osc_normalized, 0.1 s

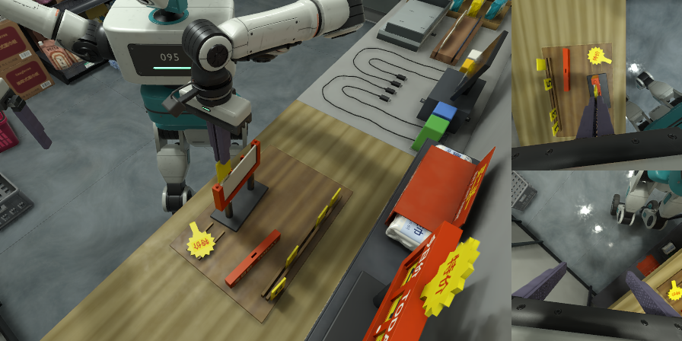R 381 -335 261, 0 0 -100, 0 100 0, 128. L 436 151 277, 1 1 -100, -54 -84 -1, 3. Base. Camera 868 224 796, -60 0 -80, 0 100 0

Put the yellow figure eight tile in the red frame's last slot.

[0.000, 0.000, 0.000, 0.000, 0.000, 0.000, -1.00, -0.004, -0.001, -0.035, 0.000, 0.000, 0.000, 0.99, 0.000, 0.000, 0.000]
